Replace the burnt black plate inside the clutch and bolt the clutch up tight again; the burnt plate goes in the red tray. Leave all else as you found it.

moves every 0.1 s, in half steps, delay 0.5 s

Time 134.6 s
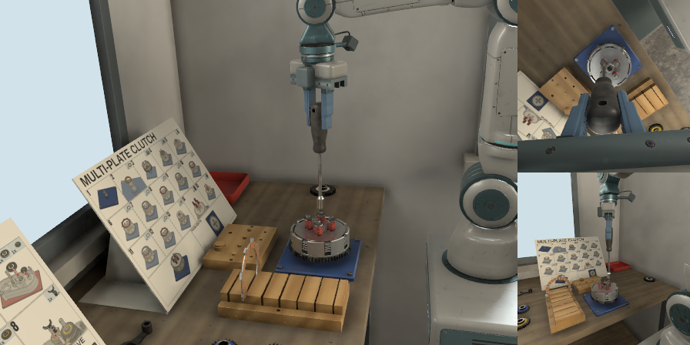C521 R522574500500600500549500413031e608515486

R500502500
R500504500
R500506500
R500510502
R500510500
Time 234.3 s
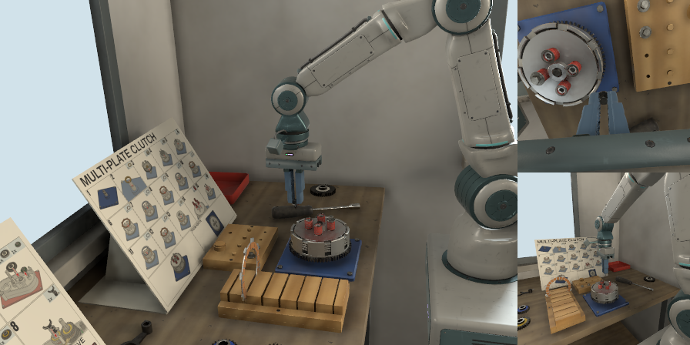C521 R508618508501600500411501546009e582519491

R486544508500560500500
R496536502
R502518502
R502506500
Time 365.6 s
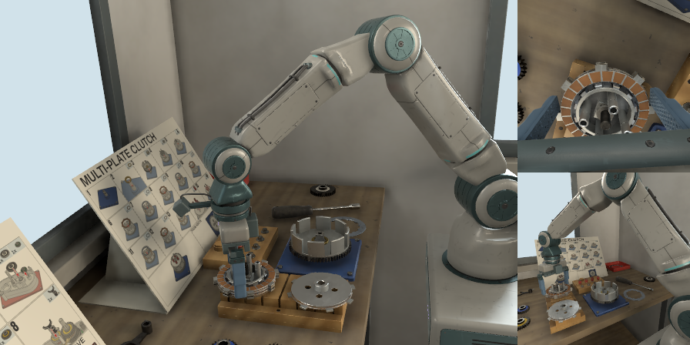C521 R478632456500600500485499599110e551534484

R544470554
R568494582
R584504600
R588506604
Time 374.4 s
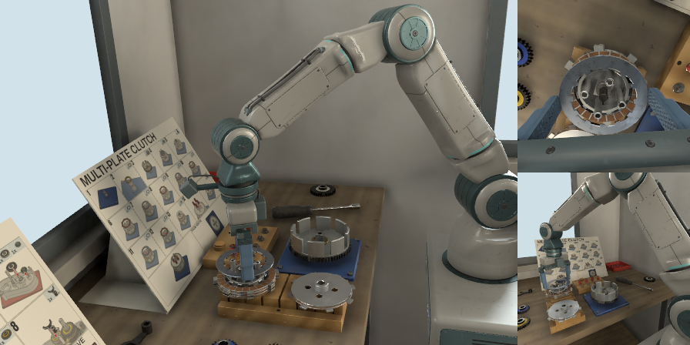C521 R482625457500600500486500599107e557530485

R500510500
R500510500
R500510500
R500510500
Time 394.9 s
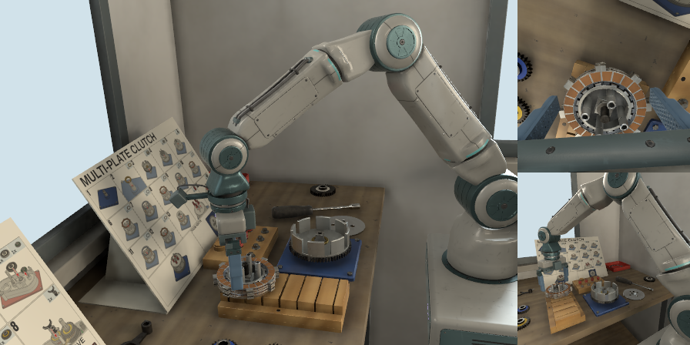C521 R477627456500600500486500599109e551533485

hold
hold
hold
R500516500
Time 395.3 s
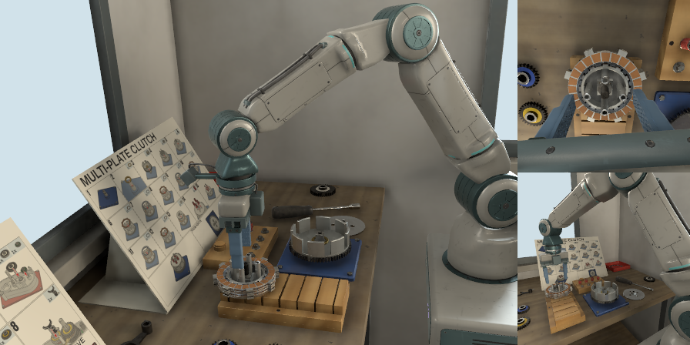C521 R482621457500600500519500598070e558529484

R500530500
R500534500
R500526500
R500516500
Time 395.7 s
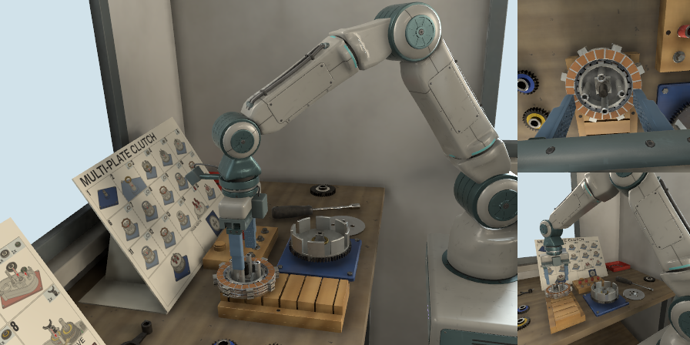C521 R482622457500600500525500597070e559528483

R500506500
hold
R500498500500500500480
hold
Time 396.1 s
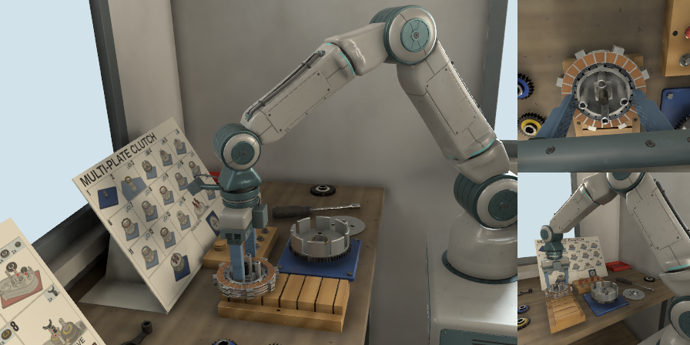C521 R482628457500600500525500597070e556530483

R500500500
hold
hold
hold
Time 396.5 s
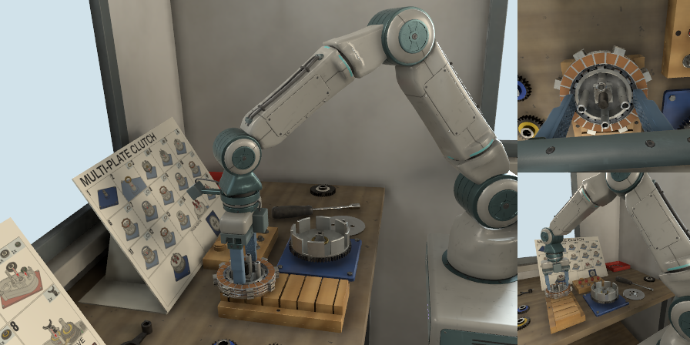C521 R482629457500600500525500597070e556530483

R504478504
R512458512
R536450536
R564458560
R584468582
R596476590
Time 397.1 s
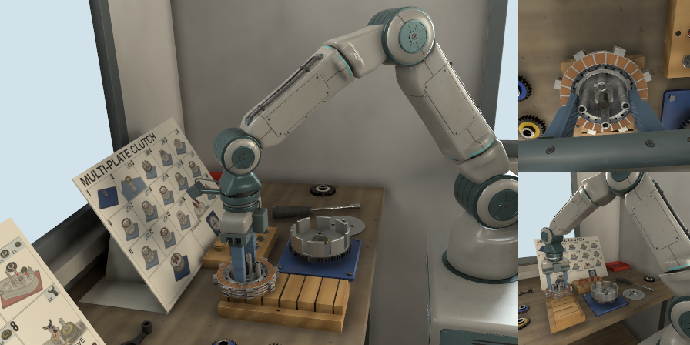C521 R482629457500600500525500597058e556530483

R600482594
R598484592500500498500
R588488582
R570494566
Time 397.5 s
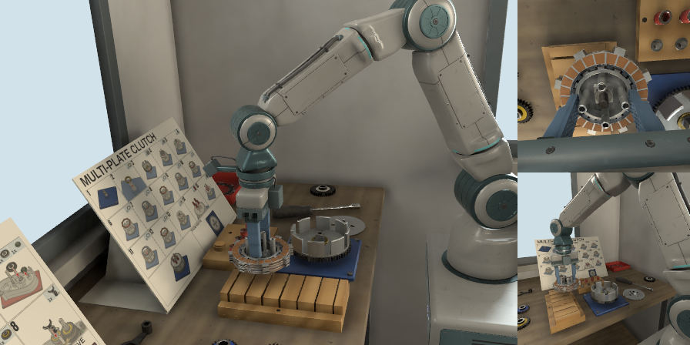C521 R492620466499600500525500597058e566524486

R544508542
R520520520
R506516508
hold
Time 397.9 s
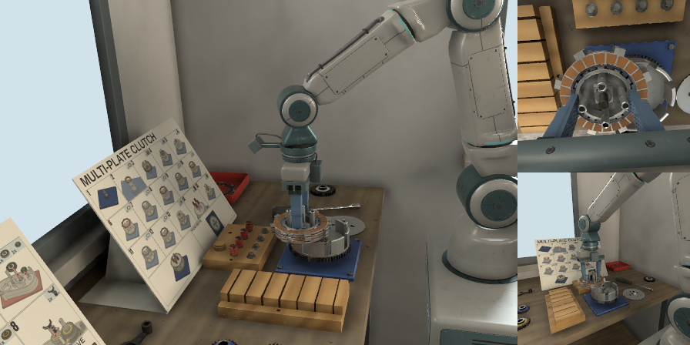C521 R513617487500600500525500597058e587517490

R500496500
hold
hold
hold
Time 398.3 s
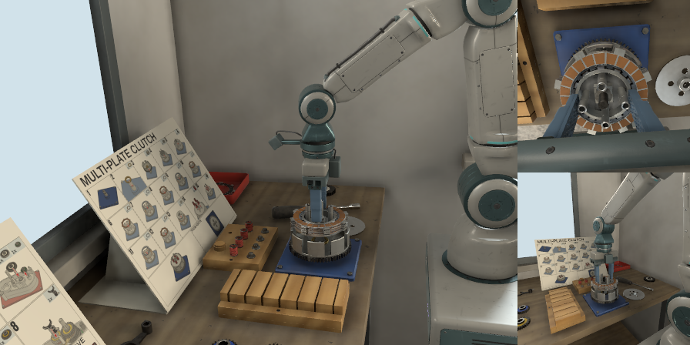C521 R521620494500600500525500597058e596516490

hold
R500498500
R502502500
R502506500500498500500
R500506500
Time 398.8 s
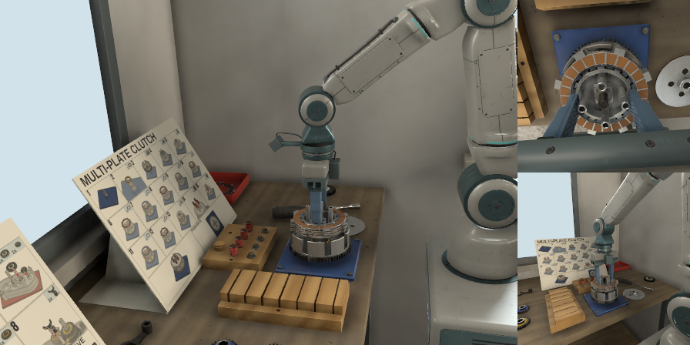C521 R521621495500600500525500597058e595516490

R500504500
R500502500
hold
R500498500
hold
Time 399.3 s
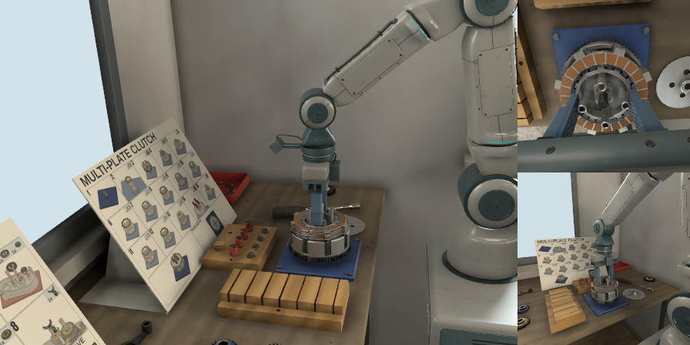C521 R521622495500600500524500597058e595516490

hold
hold
R502498500
R502502500
R500506500
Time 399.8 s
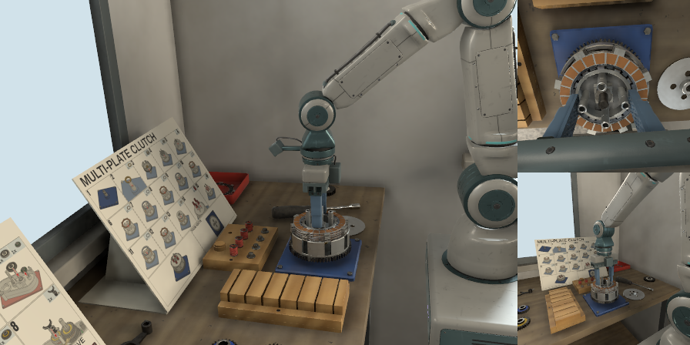C521 R521623495500600500524500597058e594516490

R500506500
R502506500
R502504500
R500496500
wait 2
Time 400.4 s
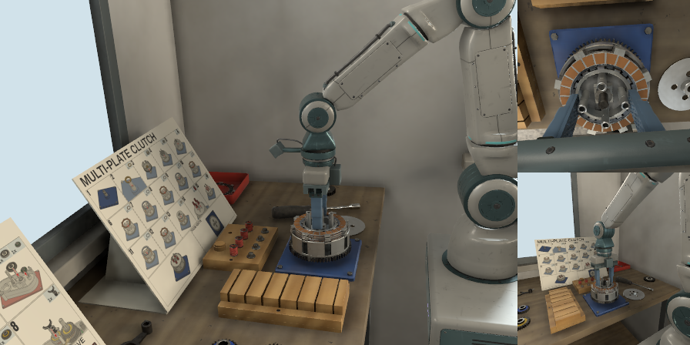C521 R521625494500600500524500597058e593516490

hold
hold
hold
R502496500500504500500
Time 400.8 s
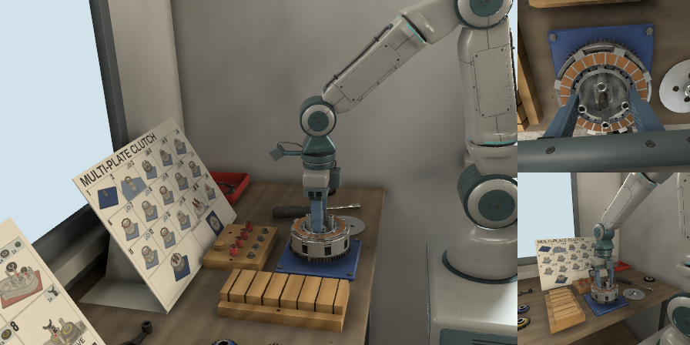C521 R521625495500600500524500597058e592516490

R502496500500506500500
R502498500
hold
R500500500
hold
R502500500
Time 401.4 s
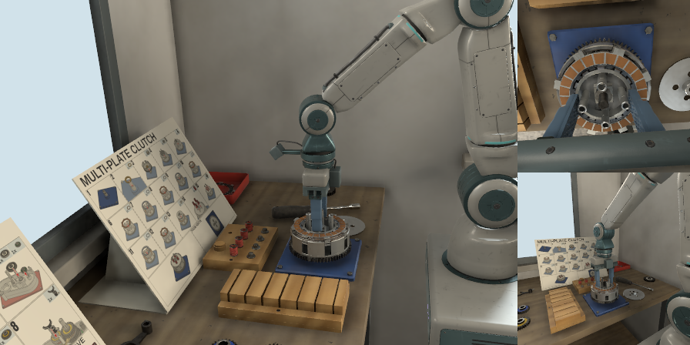C521 R521625495500600500526500597058e593516490

hold
hold
hold
hold
R500498500500498500500
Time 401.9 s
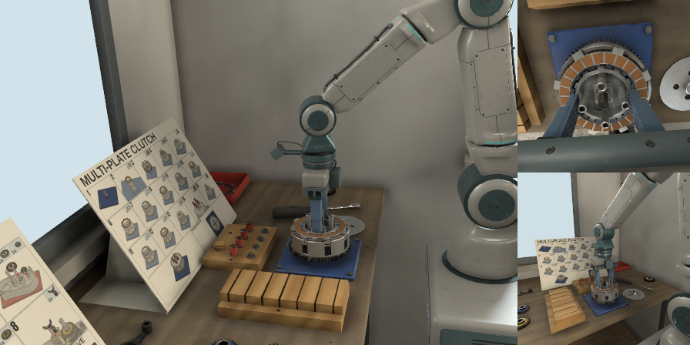C521 R521626495500600500527500596058e592517490

R500502500
R500506500
R500506500
R500506500
R500506500
R502506500
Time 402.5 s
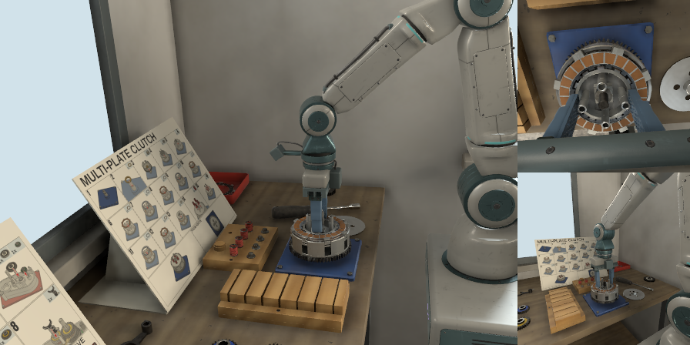C521 R521626495500600500526500597058e592516490

hold
R500496500
R500496500
hold
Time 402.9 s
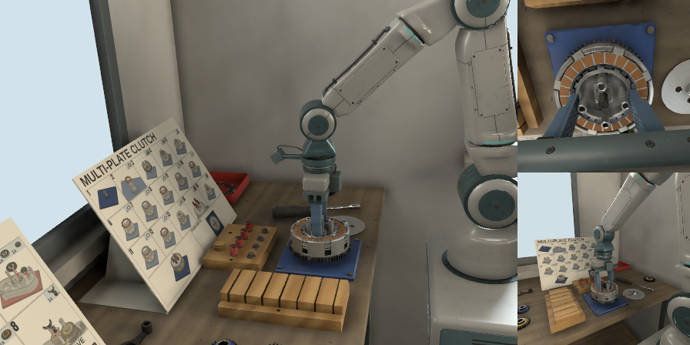C521 R521628495500600500526500597058e591517491

hold
hold
hold
R500500500500500500512
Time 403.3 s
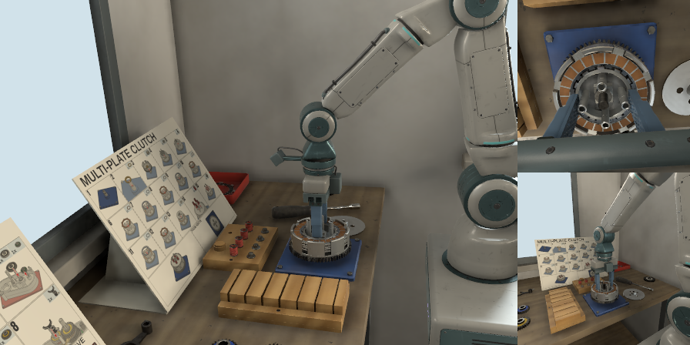C521 R521629495500600500526500597058e590517491

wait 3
R502500500
hold
hold
R500478500
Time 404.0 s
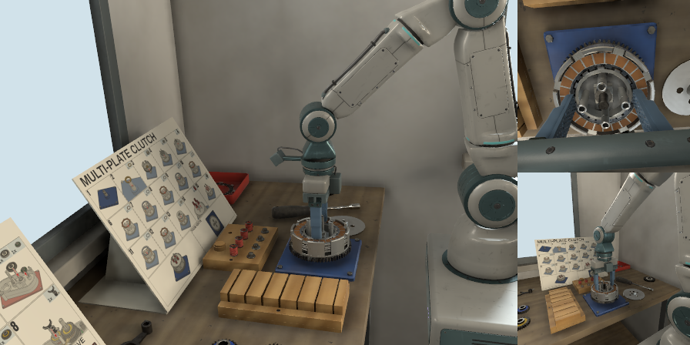C521 R521629494500600500526500597070e590517491

R500456502500498500500
R506446512500482500500
R514454528500466500466
R528480558500458500500
R542506584500454500500
R550524600500450498500
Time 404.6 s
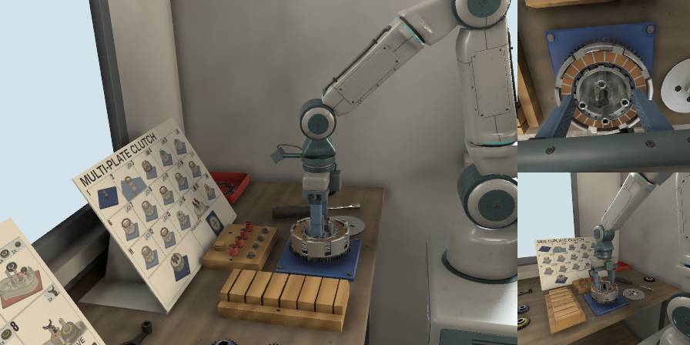C521 R521626495500600500526500597070e592517491

R552530604500448500500
R548534596500450500500
R540536582500454500500
R526552552500462498500
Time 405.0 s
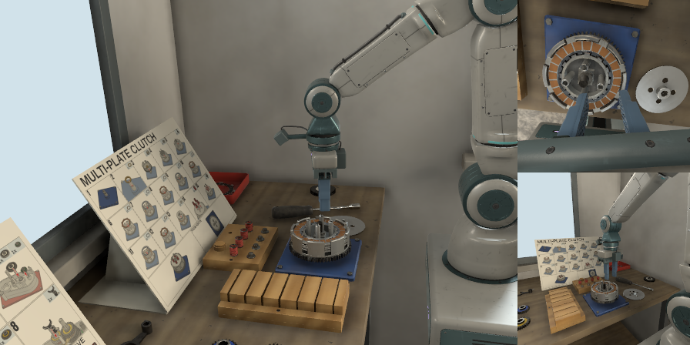C521 R525619504500600500501500600036e599516490

R514566524502472500500
R504558508502486500500
R500540502
R500520500
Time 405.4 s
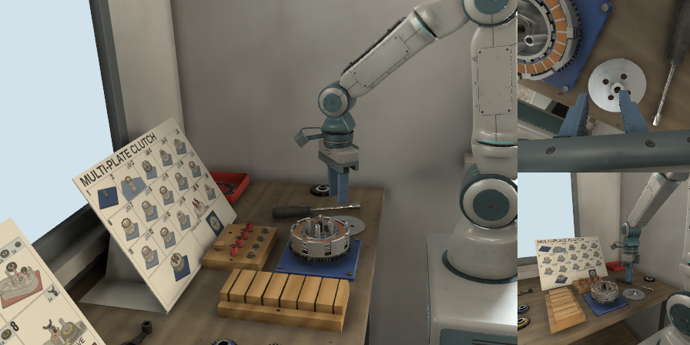C521 R535625525500600500464500593036e600516492

R500506498
hold
hold
R500512500
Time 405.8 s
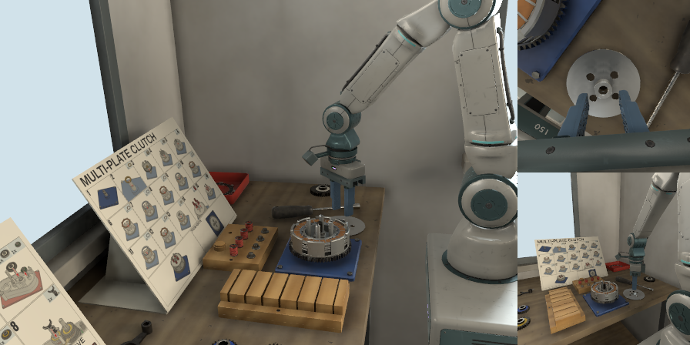C521 R538637530500600500449500586036e592517497

R500524500
R500526500
R500520500
R502512500
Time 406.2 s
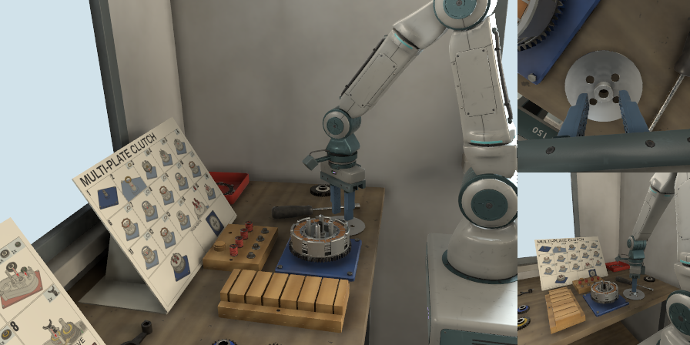C521 R538639530500600500450500586036e590517498

hold
hold
R500500500500500500481
hold
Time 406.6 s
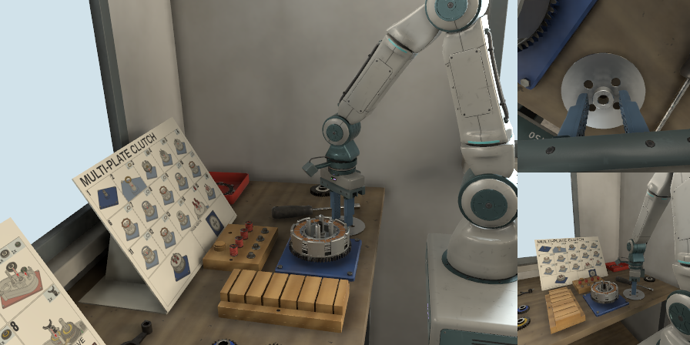C521 R538643530500600500450500586036e587518499

hold
hold
hold
hold
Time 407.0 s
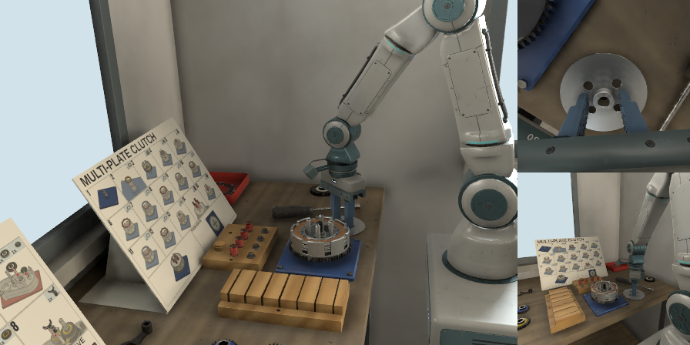C521 R538644530500600500450500586033e585519500

R500480500
R498458498
R494428488
R486410472
R472412446
R460426424
R454438412
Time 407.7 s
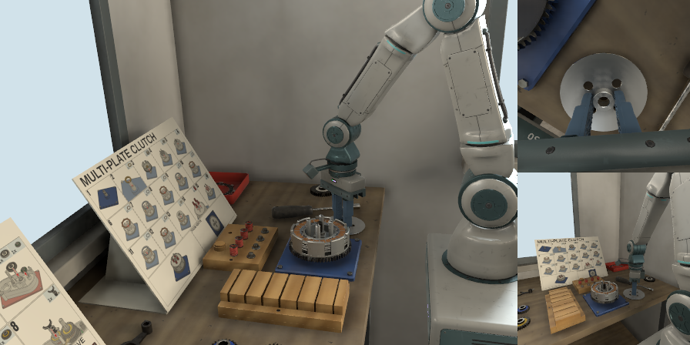C521 R538643530500600500450500586025e587518499

R454448408498502500500
R456462412
R460478420
R470508440
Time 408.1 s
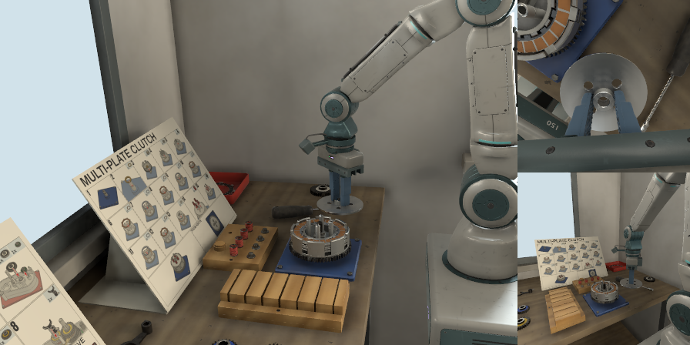C521 R535626524500600500450500586025e599516493

R480534460
R490540480
R496532494
R500516500
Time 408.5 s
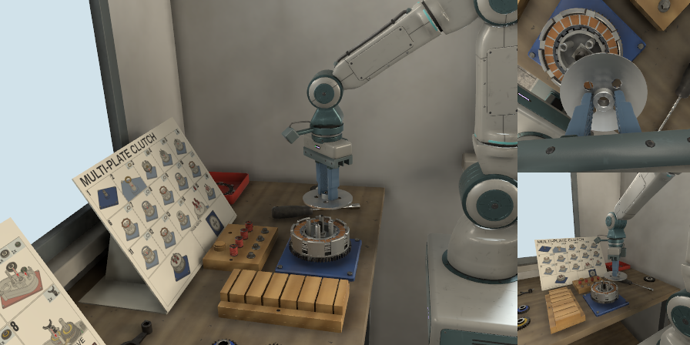C521 R524614502500600500450500587025e601516489

hold
hold
hold
R500500502
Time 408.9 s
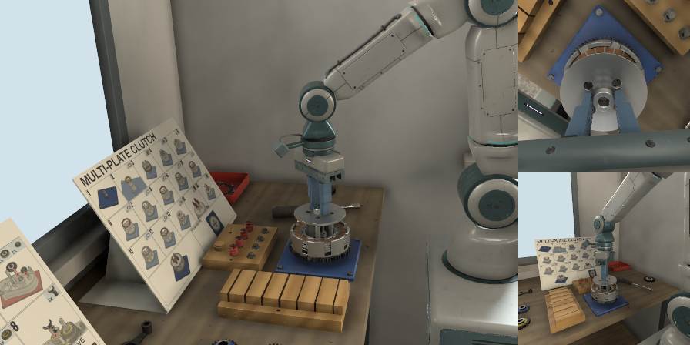C521 R521619494500600500450500587025e596516490

hold
R500500502
hold
hold
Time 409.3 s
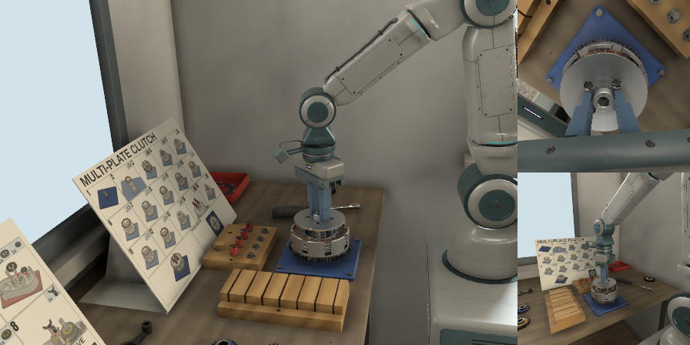C521 R521621494500600500450500587025e595516490

hold
R500500500
hold
R500504500
R500506500
R500508500
R500510500
R500510500
R500510500
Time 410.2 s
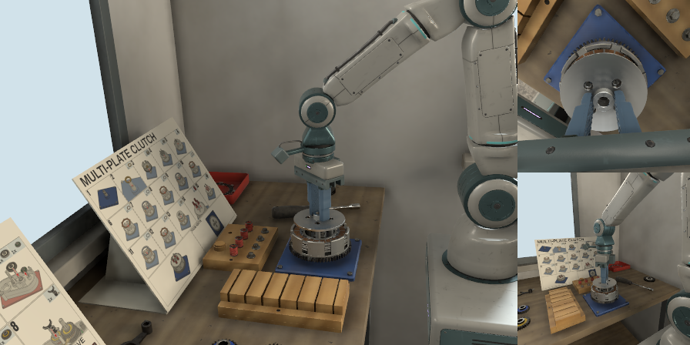C521 R521622495500600500450500587025e595516490

R500510500
R500510500
R500508500
R500508500
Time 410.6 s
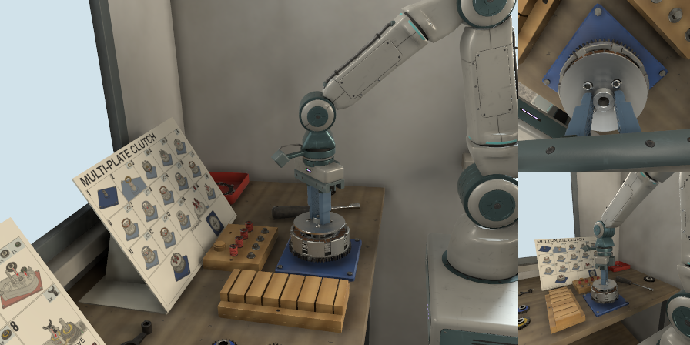C521 R521624495500600500450500587025e593516490

R500510502
R500510502
R500506500
R500500500
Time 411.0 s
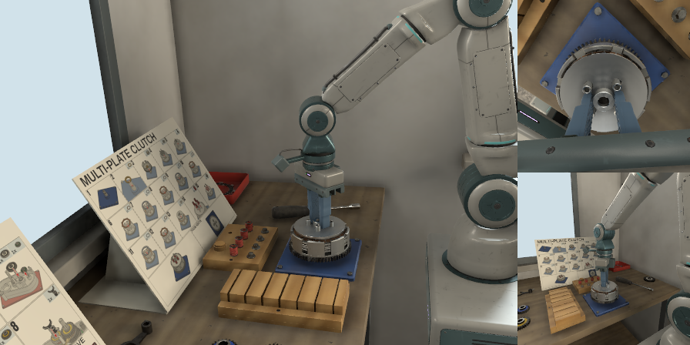C521 R521626495500600500450500587025e592517491

hold
hold
hold
hold
